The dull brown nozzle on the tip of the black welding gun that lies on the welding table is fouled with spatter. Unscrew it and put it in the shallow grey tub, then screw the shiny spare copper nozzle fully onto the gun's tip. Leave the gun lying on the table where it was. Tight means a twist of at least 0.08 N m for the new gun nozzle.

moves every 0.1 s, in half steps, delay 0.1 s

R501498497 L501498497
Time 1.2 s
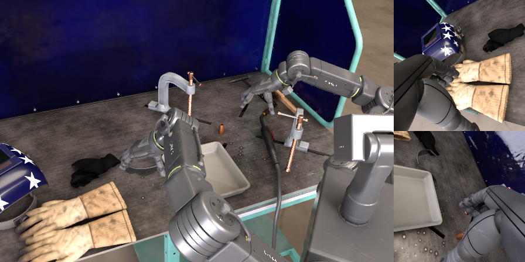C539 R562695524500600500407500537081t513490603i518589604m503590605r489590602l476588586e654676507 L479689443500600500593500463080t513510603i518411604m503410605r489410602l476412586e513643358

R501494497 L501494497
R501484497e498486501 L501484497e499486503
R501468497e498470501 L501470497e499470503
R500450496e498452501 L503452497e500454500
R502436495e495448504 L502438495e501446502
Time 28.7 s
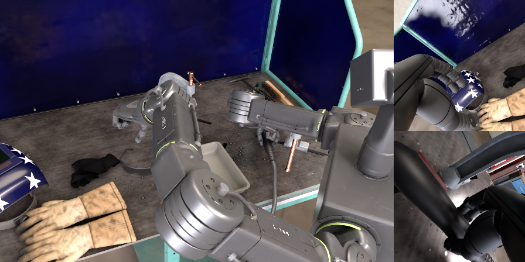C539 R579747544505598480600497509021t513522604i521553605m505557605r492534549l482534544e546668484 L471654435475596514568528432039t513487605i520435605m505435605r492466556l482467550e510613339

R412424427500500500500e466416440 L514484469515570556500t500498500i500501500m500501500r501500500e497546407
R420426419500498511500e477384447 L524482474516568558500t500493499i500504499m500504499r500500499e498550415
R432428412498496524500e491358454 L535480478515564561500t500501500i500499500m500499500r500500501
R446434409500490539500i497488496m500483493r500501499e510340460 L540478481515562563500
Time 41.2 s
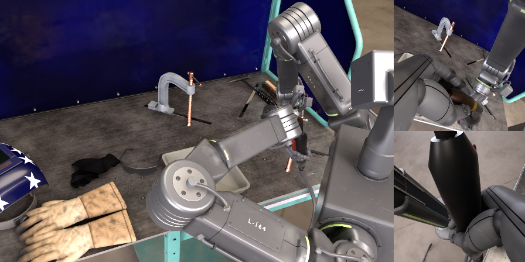C539 R594703477572561467432551447000t513534602i519544604m506547604r492537547l482535543e565603472 L568654457572545552568468434009t509473604i520452605m504448605r491465548l482465543e503627361

L503500497459474471500
L503500497471482479500t512478491m499514493
L503500497482490487500t512477490m499515493
hold
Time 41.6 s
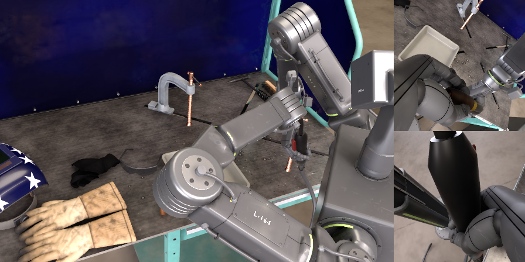C539 R594703477572561467432551447000t513534602i519544604m506547604r492537546l482535543e565602472 L568654457572545552569445453010t510473604i520452605m504448605r491464547l482465543e506623364

Lt507480492m501511495
L502498495t501484495i498510497m501507497
Lt498485495
L500498496497498499500t497486495m501505497
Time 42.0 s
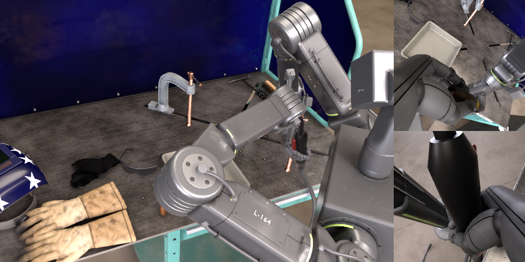C539 R594703477572562467432551447000t513533602i519544604m506547604r492537546l482535543e565602472 L569654457572545552568442455010t519473604i520449605m504451604r491464547l482465543e506623365

L501498497488492492500t497487496i499509497
L501498497473482480500t497488496i499508497m500505497
L501498497452470465500t497489497i499507498m500505498
L501498497433458453500t498488496
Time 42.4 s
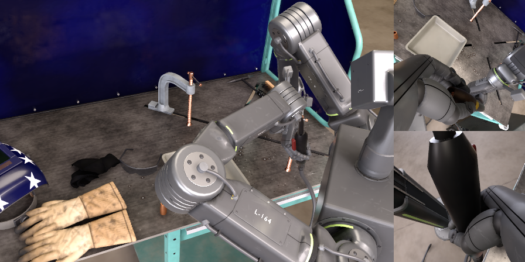C539 R594703477572562467432551447000t513533602i519544604m506547604r492537546l482535543e565602472 L568654457572545552567435464011t516474604i520450605m505450604r491464547l482465543e507622366

L503498497421452445500t499486496i498507498
L505498496416450442500t501485495m500507497e526482541
L504500494415448440500e533472535
L502498495415448440500e537464529
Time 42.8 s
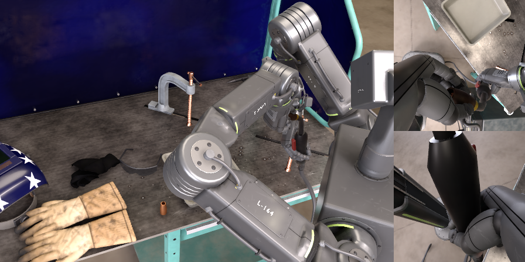C539 R594703477572562467432551447000t513533602i519544604m506547604r492537546l482535543e565602472 L568654457572546552546412513011t513474604i520451605m505449605r491464547l482465543e509621372

L503498497416446438500t501486495i499506498e529478532
L501496497417446440500
L501498497417446440500
L501498497415448440500
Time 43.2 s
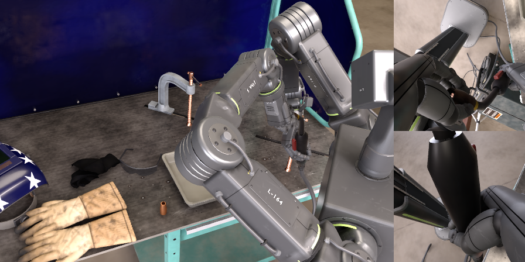C539 R595703477572562467432551447000t513533602i519544604m506547604r492537546l482535543e565602472 L569654457572545552505421562011t513474604i520451605m505449605r491464547l482465543e514617377

L501500497416448438500
L500498496416448438500
L500498496417448440500
L500498496417448440500
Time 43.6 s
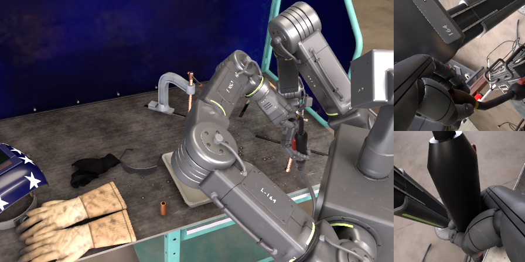C539 R594703477572562467432551447000t513533602i519544604m506547604r492537546l482535543e565602472 L568654457572545552462463585011t513474604i520451605m505449605r491464547l482465543e513624382

L502500495417448440500
L500500496416448438500
L500500496416448438500
L500500496414448438500
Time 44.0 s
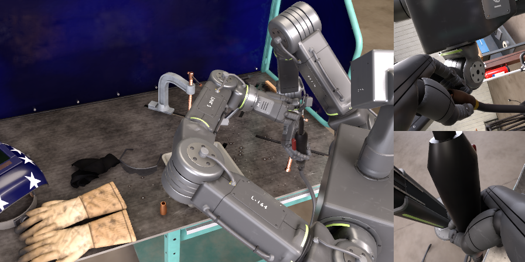C539 R594703477572562467432551447000t513533602i519544604m506547604r492537546l482535543e565602472 L569654457572545552435520573011t513474604i520451605m505449605r491464547l482465543e508632381

L502500495415446440500
L502500495415446440500
L500498496417446440500e471528440
L500500496417446440500
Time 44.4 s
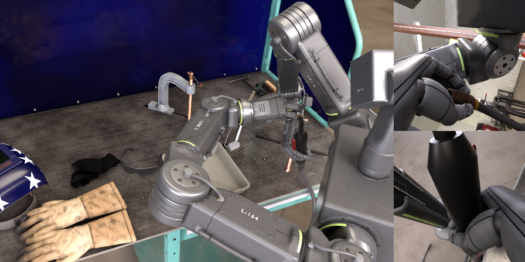C539 R594703477572562467432551447000t513533602i519544604m506547604r492537546l482535543e565602472 L569653457572546552434569530011t513474604i520451605m505449605r491464547l482465543e503639374

L500500496417448440500
L500500496420448441500
L502500493429456450500
L502502493444464459500
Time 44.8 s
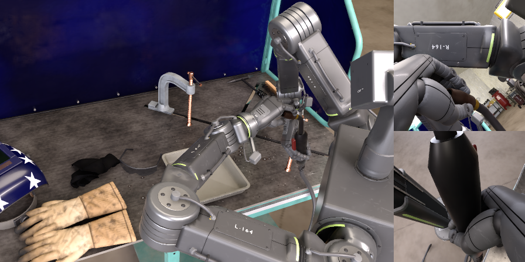C539 R594703477572562467432551447000t513533602i519544604m506547604r492537546l482535543e565602472 L568653457572545552461589476011t513474604i520451605m505449605r491464547l482465543e499644364

L502502493465478475500
hold
hold
Lt501489497i499505498m500507497
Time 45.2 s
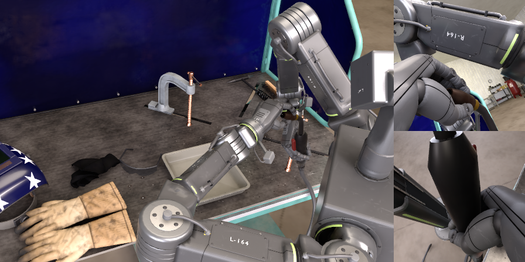C539 R594703477572562467432551447000t513533602i519544604m506547604r492537546l482535543e565602472 L568654456572545552479586455011t513474604i520451605m505449605r491464547l482465543e497650359

Lt501491498i499503499m500506498
hold
Lt501495499i499502500m500503499
Lt500500499i500501500m500501500
Lt500501500i500499500m500499500
Lt500501500m500499500
Lt500502500i500498500m500498500
Lt500503500i500497500m500497500
Lt500508500i500489499m500491499r500500502l500502502
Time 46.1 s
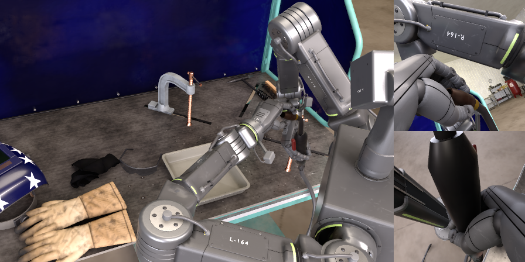C539 R594703477572562467432551447000t513533602i519544604m506547604r492537546l482535543e565602472 L568654456572545552479586455016t513476604i520448606m505446606r491464547l482465543e497650359

Lr500501503l500501502
Lm500495500r500502506l501502504
Ll500500503
Lr500500503l500500502
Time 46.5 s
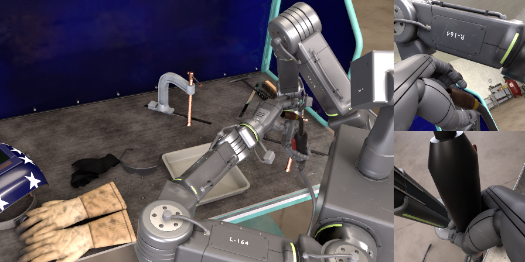C539 R594703477572562467432551447000t513533602i519544604m506547604r492537546l482535543e565602472 L568654456572545552479586455032t513483604i520438605m505438605r492466551l482466545e497650359

Lr500500502l500500501
Li499500501r500500502l500500501
Ll500500501
L503498497509506507500l500500501
L503498497524514519500
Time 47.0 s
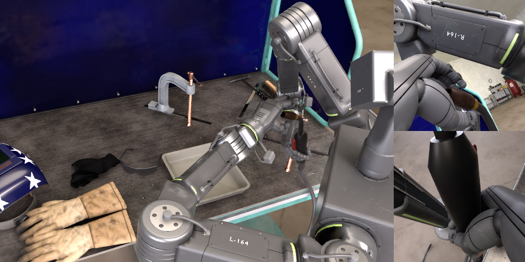C539 R594703477572562467432551447000t513533602i519544604m506547604r492537546l482535543e565602472 L568654456572545552479587455034t512484604i520437606m505438605r492466555l481466548e497650359

L501498497549528533500l501500501
L501498497573544551500
L501500497589554565500
L503500497598560572500l500501501e530456572
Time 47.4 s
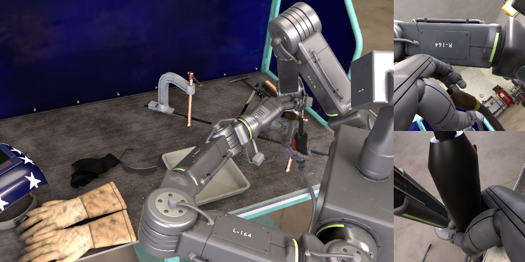C539 R594703477572562467432551447000t513533602i519544604m506547604r492537546l482535543e565602472 L568653457572544553456589485034t512484604i520437606m505438605r492466555l482466549e498646363

L503502497601562575500
L502500495602564577500
L502500495602564577500
L502500495602564577500
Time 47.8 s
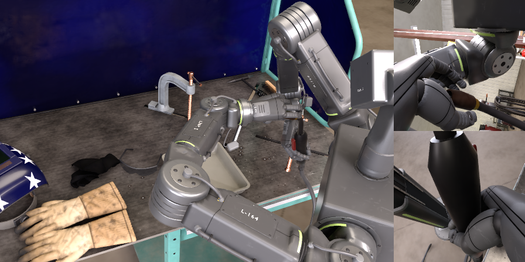C539 R594703477572562467432551447000t513533602i519544604m506547604r492537546l482535543e565602472 L568654457572544554431554547034t512484604i520437606m505438605r492466555l482467550e503639374

L503498497602564577500e542444544
L501498497602564577500
L501496497602564577500
L503496497602564577500e535428497
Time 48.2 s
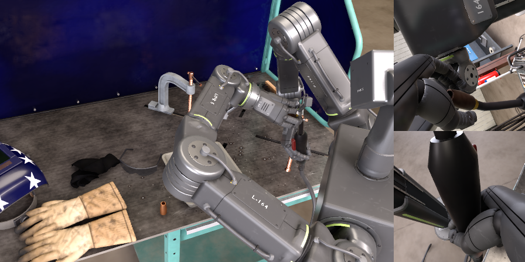C539 R594703477572562467432551447000t513533602i519544604m506547604r492537546l482535543e565602472 L568654457572544554446487583034t513484604i520437606m505438605r492466555l482467550e509631381

L503498497602564577500e535418480
L502498495600564577500
L502498495600562577500
L500496496601562575500
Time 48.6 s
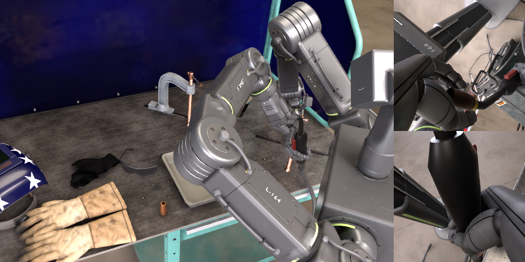C539 R594703477572562467432551447000t513533602i519544604m506547604r492537546l482535543e565602472 L568654457572545553494428569034t513484604i520437606m505438605r492466555l482467550e514619379

L500496496601564575500e504456438
L500496496601564575500
L502498495602564577500
L502498495602562577500
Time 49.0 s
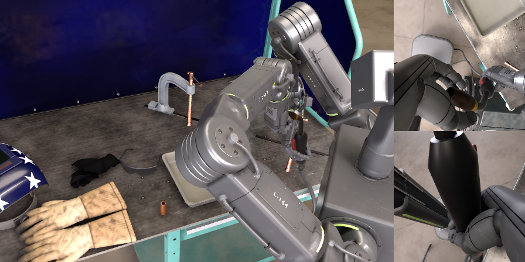C539 R594703477572562467432551447000t513533602i519544604m506547604r492537546l482535543e565602472 L568654457572545553545412513034t513484604i520437606m505438605r492466555l482467550e515612370

L502498495601562575500e495482436
L502496493601562575500
L503498492601564573500e465532460
L505498492601566573500
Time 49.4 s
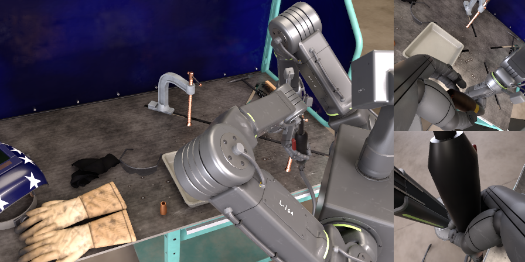C539 R594703477572562467432551447000t513533602i519544604m506547604r492537546l482535543e565602472 L568653457571545554570449450034t513484604i520437606m505438605r492466555l482467550e515608360

L507500491593560565500
L504500494579550555500
L502500495557534538500
L501500497534518521500
